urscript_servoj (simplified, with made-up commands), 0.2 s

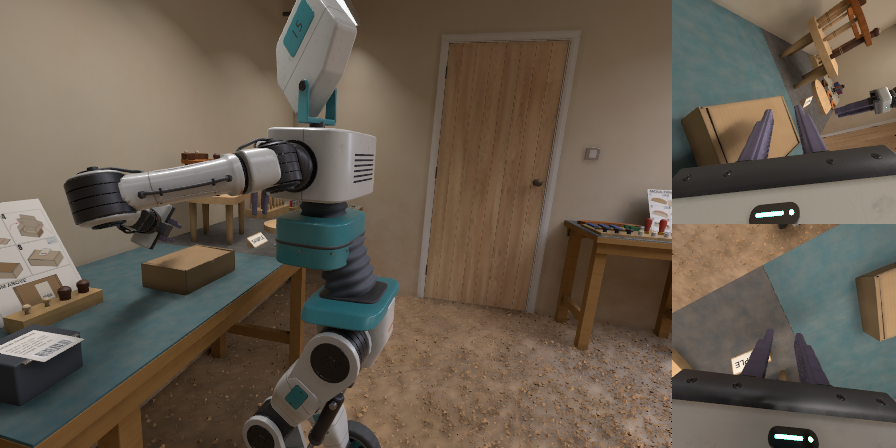R joints 103 63 -99 102 95 -90 -114, 461 -333 182, 4 0 -100, 45 90 2, 36. L joints 73 58 -93 107 134 -16 5, 519 61 166, 38 -84 -38, -21 -47 86, 36. Torso joints 313. Base. Camera -330 892 434, 34 -92 -20, -93 -36 5
right: servoj([1.7976, 1.0956, -1.7248, 1.7854, 1.6594, -1.5652, -1.9964])
right: rq_move(184)
left: servoj([1.2668, 1.0075, -1.6251, 1.8657, 2.3306, -0.2761, 0.0845])
left: rq_move(183)
set_torso([0.313])
set_base([0.000, 0.000, 0.0000])

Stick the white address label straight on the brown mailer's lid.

right: servoj([1.7979, 1.0957, -1.7250, 1.7870, 1.6585, -1.5654, -1.9949])
left: servoj([1.1445, 1.1598, -1.5802, 1.9341, 2.4069, -0.0347, 0.1922])
set_base([0.000, 0.000, -0.0001])
